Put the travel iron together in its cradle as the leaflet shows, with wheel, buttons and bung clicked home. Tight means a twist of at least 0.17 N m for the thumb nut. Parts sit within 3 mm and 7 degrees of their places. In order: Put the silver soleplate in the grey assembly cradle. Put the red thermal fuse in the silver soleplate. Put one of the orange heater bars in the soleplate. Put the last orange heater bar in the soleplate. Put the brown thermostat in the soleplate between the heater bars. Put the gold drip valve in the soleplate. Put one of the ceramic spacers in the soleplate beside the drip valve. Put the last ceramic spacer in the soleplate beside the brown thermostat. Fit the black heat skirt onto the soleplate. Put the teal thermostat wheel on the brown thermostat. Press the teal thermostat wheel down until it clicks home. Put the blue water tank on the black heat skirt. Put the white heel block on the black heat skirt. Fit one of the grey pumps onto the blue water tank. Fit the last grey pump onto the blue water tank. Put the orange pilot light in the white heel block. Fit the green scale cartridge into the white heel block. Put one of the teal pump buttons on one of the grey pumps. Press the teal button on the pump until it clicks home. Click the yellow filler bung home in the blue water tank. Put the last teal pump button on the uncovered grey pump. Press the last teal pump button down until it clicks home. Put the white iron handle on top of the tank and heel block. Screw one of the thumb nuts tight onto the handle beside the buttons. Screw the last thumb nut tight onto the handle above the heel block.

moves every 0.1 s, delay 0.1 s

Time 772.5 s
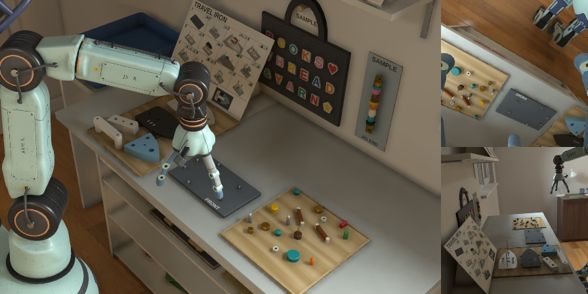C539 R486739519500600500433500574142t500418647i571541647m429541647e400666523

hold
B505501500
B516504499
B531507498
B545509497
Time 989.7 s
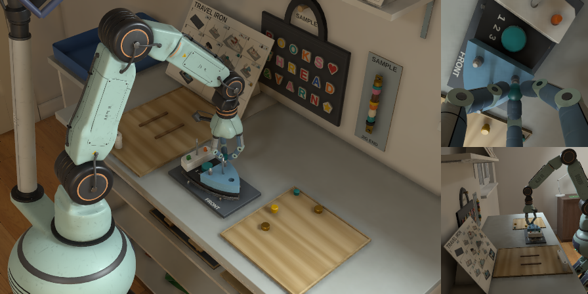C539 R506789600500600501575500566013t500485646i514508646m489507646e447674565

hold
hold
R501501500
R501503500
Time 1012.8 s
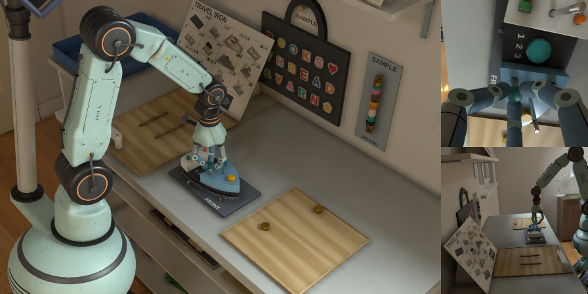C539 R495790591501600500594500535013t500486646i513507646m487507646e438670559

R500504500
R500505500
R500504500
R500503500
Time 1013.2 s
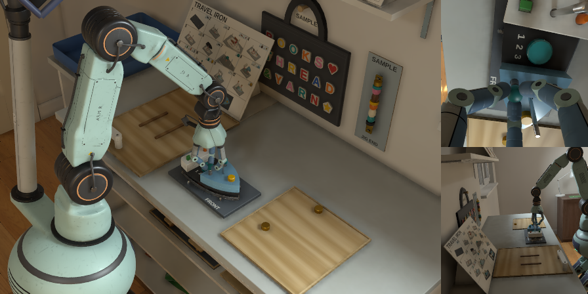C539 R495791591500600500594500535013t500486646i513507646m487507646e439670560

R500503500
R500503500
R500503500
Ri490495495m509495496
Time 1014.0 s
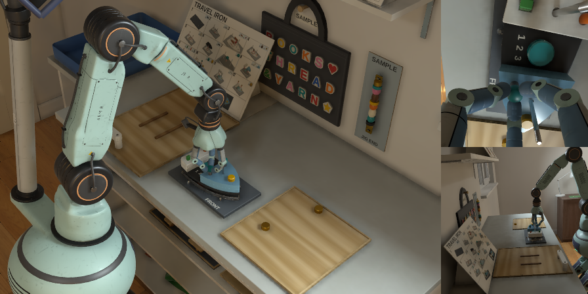C539 R495793591501600500594499535013t500486646i513507646m487507646e440670561

Rt500499500i501500500m499500500
Rt500497500i503501500m498502500
Ri502501500
Rm499501500
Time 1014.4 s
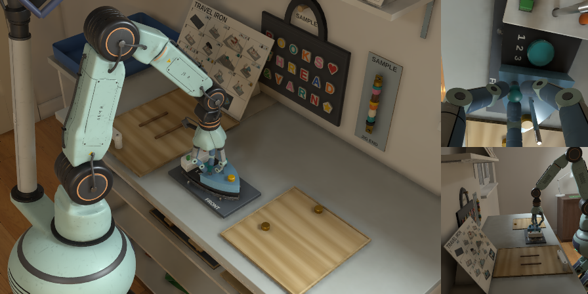C539 R495793591501600500594499535018t500484646i515508646m485509646e440670561

Rt500499500
R500497500t500498500i501501500
R500493500t500498501m499500501
R501491500i501501501
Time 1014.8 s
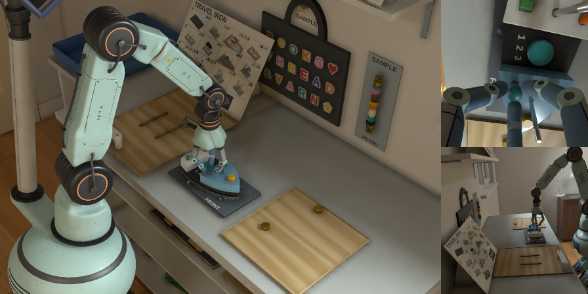C539 R495791591500600500594500535021t500482646i516509646m484509646e439670560

R501491500
R500494500
hold
hold
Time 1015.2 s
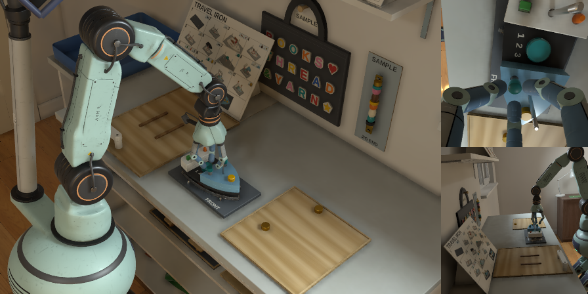C539 R495789591501600500594500535022t500481647i517510647m483509647e437669559

hold
Rt500505500i495497500m505497500
hold
Rt500506500i495497500m505497500
Rt500505500i495497500m506497500
Rt500505500i495497500m505497500
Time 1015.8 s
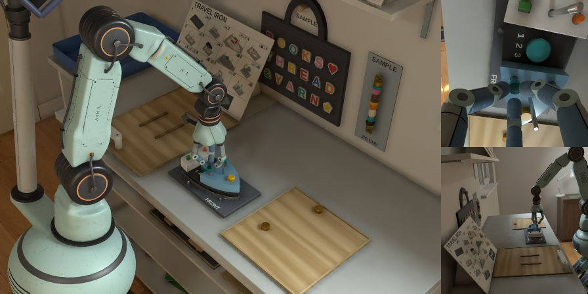C539 R495789591501600500594500535011t500487647i512507647m488506647e437669559

Rt500505500i495497500m506497500
Rt500506499i494497499m506497499
Rt500502500i498499499m502499499
R500501500t500504498i494497497m506496497
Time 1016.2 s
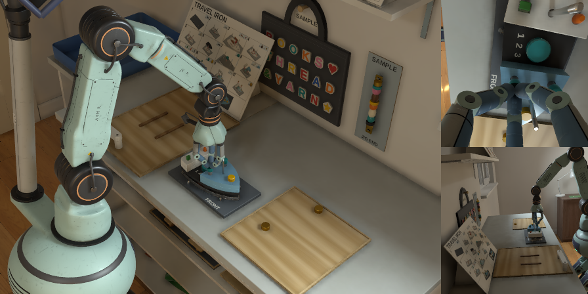C539 R495789591501600500594500535000t500492647i507504648m493504648e437669559

R500503499501500500500t500505498i494496497
R500505499m506496497
R499507499t500504498
R499509500t500507497i491495495m509495495
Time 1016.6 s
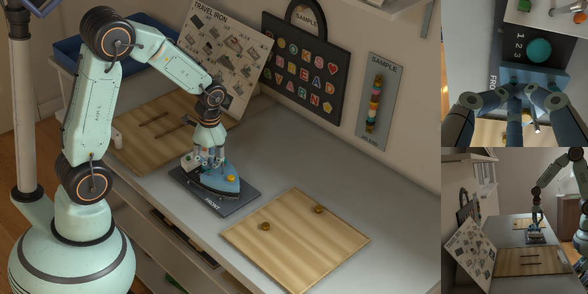C539 R495790591501600501594499535000t500492647i507503647m493503648e438670559

R499511500
R500512500
hold
hold
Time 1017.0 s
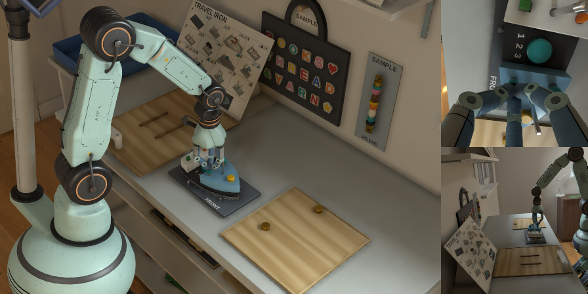C539 R495791591501600501594499535000t500492647i507503647m493503647e438670560

R500508500
R500504500t500505497i493497496m507496496
R500500501t500500498i499500498m501500497
R500495501t500495499i504503499m496503499
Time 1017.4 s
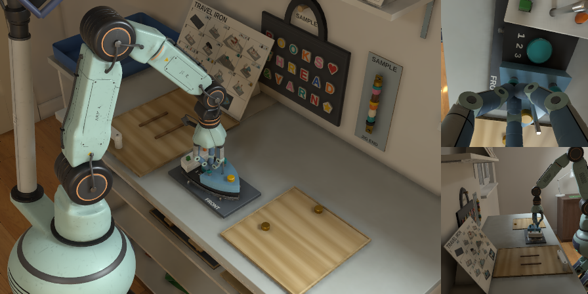C539 R495790591500600501594499535000t500491646i507504646m493504646e438670559

R501490501t500494500i505503500m494504500
R501487501
R500491500
Ri501501500
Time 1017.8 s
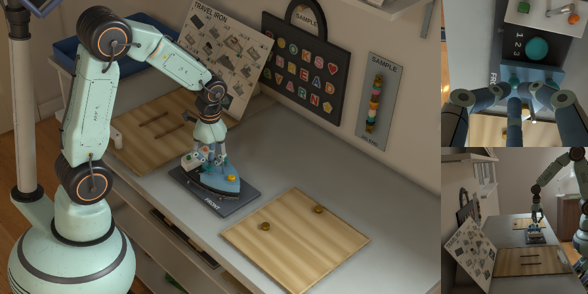C539 R495786591501600501594499535012t500486647i511506647m488507647e436669558

R500500500
hold
R500499500t500494500i505503500m496503500
R499493501t500483500i516509500m485509500
R496486503t500481500i517510500m484509500
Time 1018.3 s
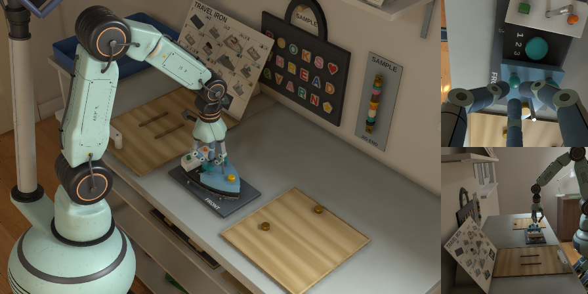C539 R495785592501600501594499535024t500479647i517510646m483510647e435669558

R487483510500498500500t500487500
R476486519500497500500
R463495529500496500500
R453505536500494500500
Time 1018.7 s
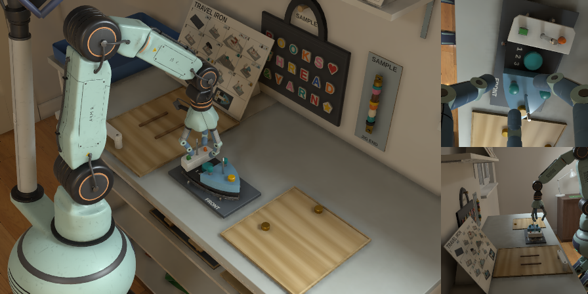C539 R482780601501600500592499540051t500466647i529517646m471517647e429667555

R449510539500493501500
R450511539500494501500
R450511539500494501500
R449511539501494501500
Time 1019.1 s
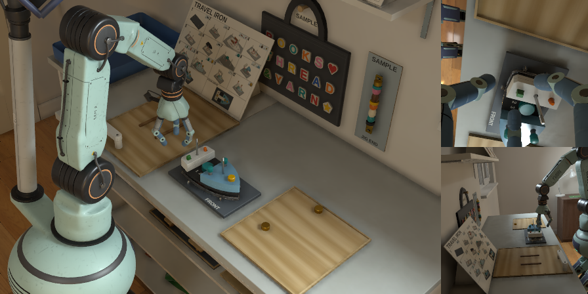C539 R460784619501600500587499549051t500466647i529517646m471517647e429667557

R448512540501494501500
R449512539501494501500
R448512539501494501500
R449512539501494501500
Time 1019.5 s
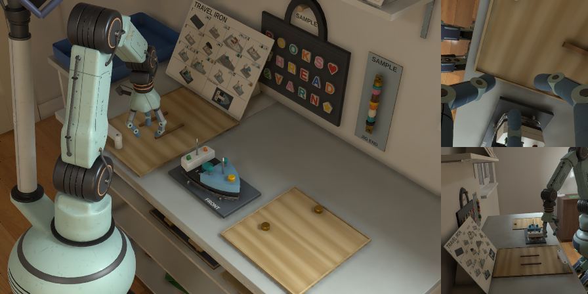C539 R441789634502600500583499555051t500466647i529517646m471517647e430670568

R448512540500493501500
R450512539500493501500
R453513536501494502500
R459513532501495502500
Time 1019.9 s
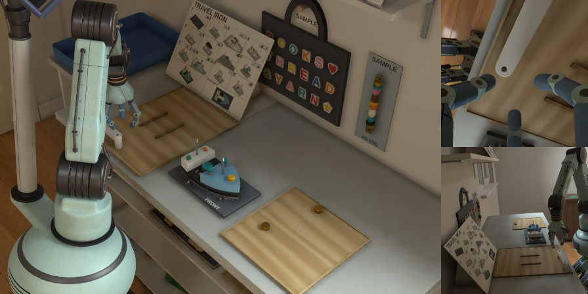C539 R420794650501600500578499563052t500466647i529517646m471517647e426675584

R473511522
R485508512
R494505505501499500500
hold
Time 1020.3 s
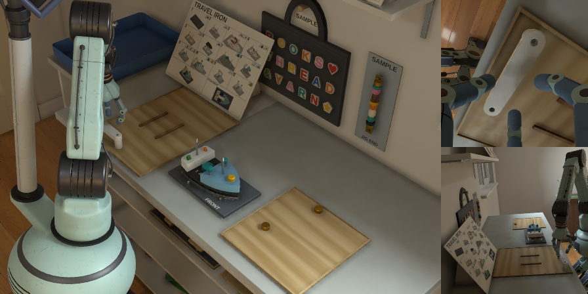C539 R411797657501600500576499565052t500466647i529517646m471517647e422679591

hold
hold
R500506500
R500513500
R500516500500500501500
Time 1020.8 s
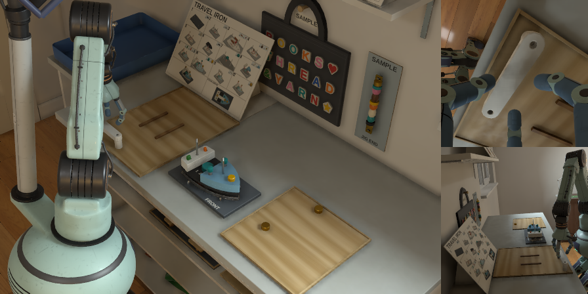C539 R411800657501600500575499566052t500466647i529517646m471517647e422680593

R500514500
R500508499
hold
R500500500
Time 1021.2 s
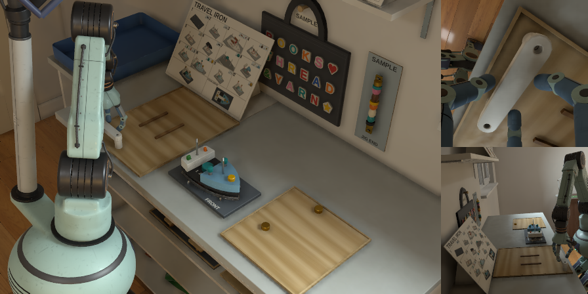C539 R411804657500600501575500566052t500466647i529517646m471517647e422681595

hold
Rt500507500i495497500m506497500
Rt500513500i490494500m511494500
Rt500513500i490494500m511493500
Rt500502499m502499499
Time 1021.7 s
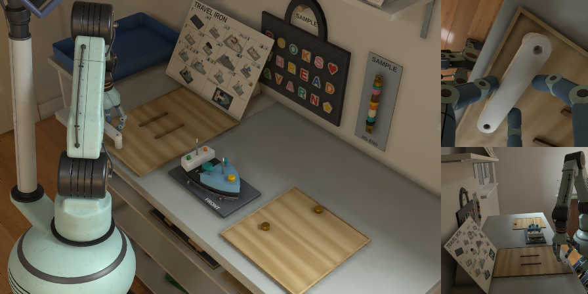C539 R411804657500600501575500566038t500474648i524514647m477514648e422681595

Rt500504497i497497498m504496497
Rt500508496i494494496m508493495
Rt500512495i492493495m510491494
Ri493493496m508492496
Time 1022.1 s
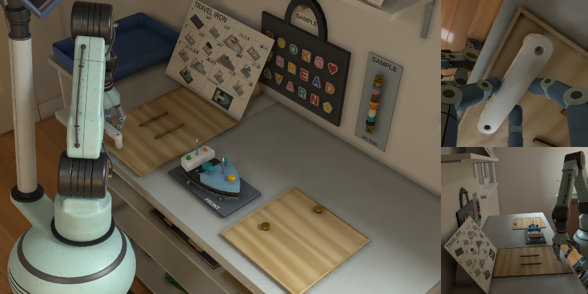C539 R411804657500600501575500566034t500473647i520513646m481513646e422681595

Rt500513495i494492497m507492497
Rt500512496m505491497
Ri496492497
R501499499i493494496m509493496
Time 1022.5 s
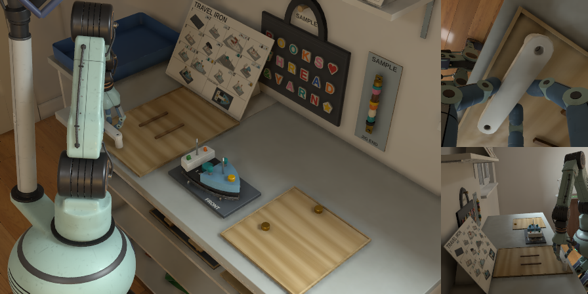C539 R411804657500600501575500566031t500474647i519513645m482513645e422681595

R505494496
R512489492
R526483484m505492497
R540478476499500500500
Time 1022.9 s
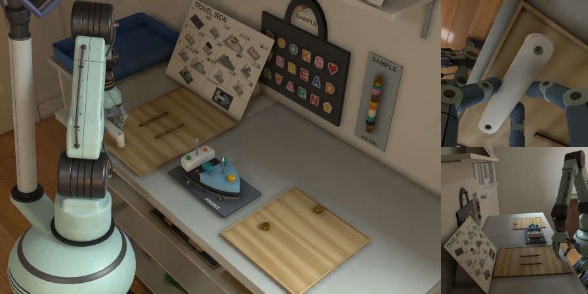C539 R415800654500600501575500566029t500474647i517513644m485513645e425678589

R549478470i496493498m504491497
R554479467499500500500
R555479466499500501500
R555479466
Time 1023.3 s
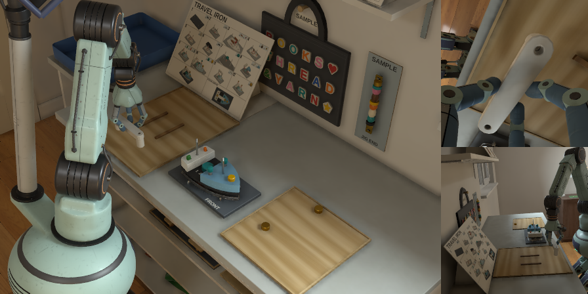C539 R437791641499600500575501566028t500474647i516513644m485513645e431672573

R556479466
R556479466498500500500
R555479467i497492498m504490497
R555479467
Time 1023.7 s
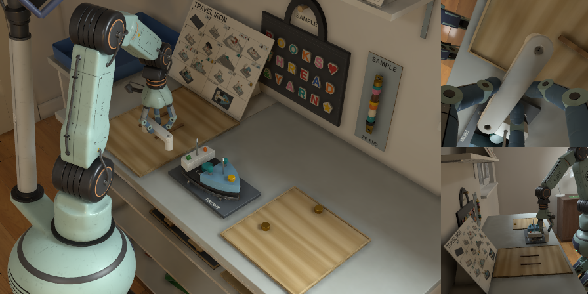C539 R460782626497600499575503566028t500474647i516513644m485513645e432669562

R556479466
R555480467
R552483469498500500500
R545487473
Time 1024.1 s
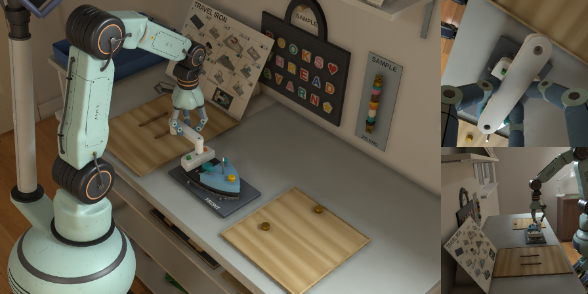C539 R484773611497600499575503566028t500473647i516512645m485512645e433668558

R532493481
R518498489
R508500496t500513495i498492497m503490496
hold
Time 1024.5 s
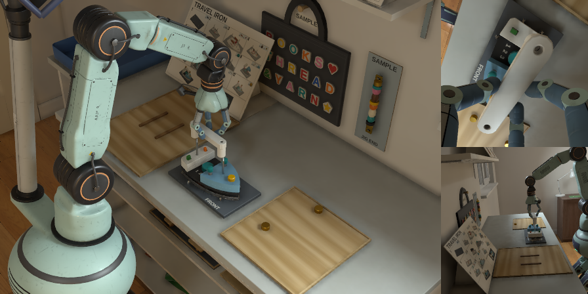C539 R495770604497600498575504566028t500473647i516512645m485512645e435669559

hold
Ri495495497m506493496
hold
R500502500498499501500
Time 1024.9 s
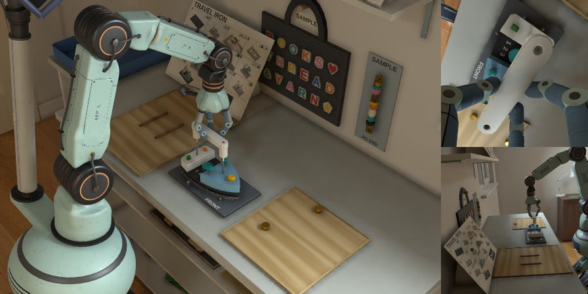C539 R496770604497600498575504566028t500473647i516513644m485512644e435669559

R501505501497499502500
R501505501
R500504501
R499504500
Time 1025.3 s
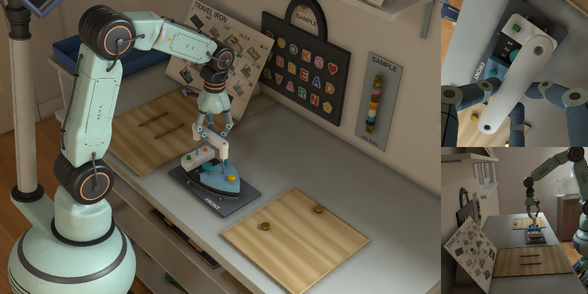C539 R496772604495600495575507566028t500474647i516513644m485513644e437670561

R500503500
hold
R500501500
hold
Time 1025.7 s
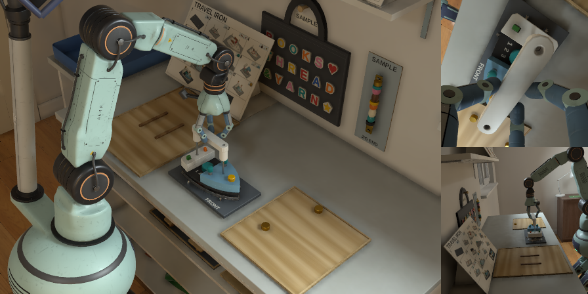C539 R496773604495600495575507566028t500474647i516513644m485513644e438670561

hold
R500505500
R500511500
R500518500
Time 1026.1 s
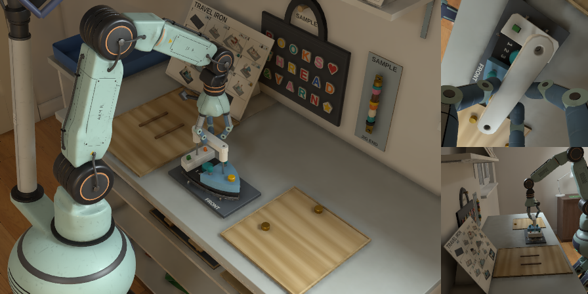C539 R496776604495600495575507566028t500474647i516513644m485513644e439670562

R500523500
R500524500
R500521500
R500514500
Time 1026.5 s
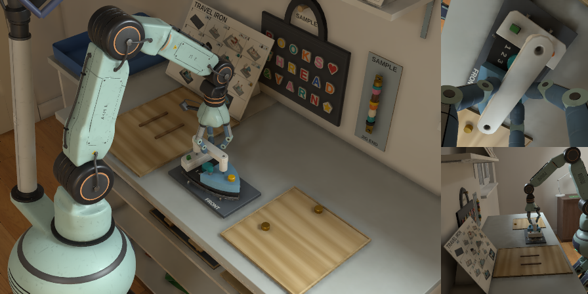C539 R496787604495600495575507566028t500474647i516513644m486513644e443672565

R500507500
R500503500
hold
hold
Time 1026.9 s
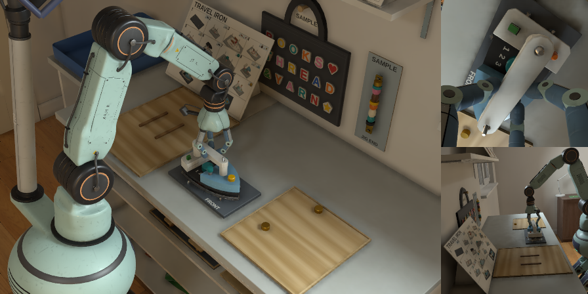C539 R496788604495600495575507566029t500473647i516513644m485513644e444673566

Rt500509497i497495499m504495498
Rt500503499i499498499m501498499
Rt500499500i501501500m499500500
Rt500497500i503502500m497501500
Rt500495500i505502500m495502500
Ri508502501m490503501
Rt500498500i507501502m491502502
Ri506501502m493501502
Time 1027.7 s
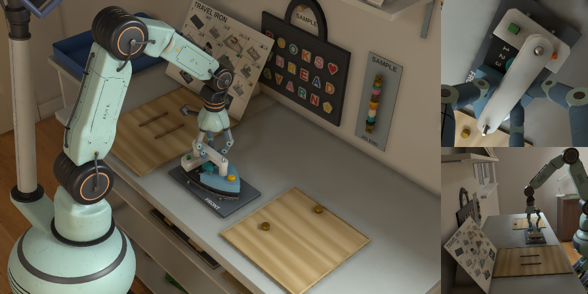C539 R496788604495600495575507566042t500468647i523515645m477516645e444673566

R500499500
R500496500i503500501
R500492500
R500490500m499500500
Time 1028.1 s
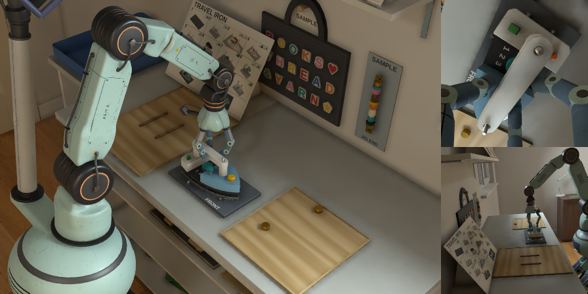C539 R496787604495600495575507566046t500468647i526516646m474516646e443672565

R500490500
R500494500
hold
hold
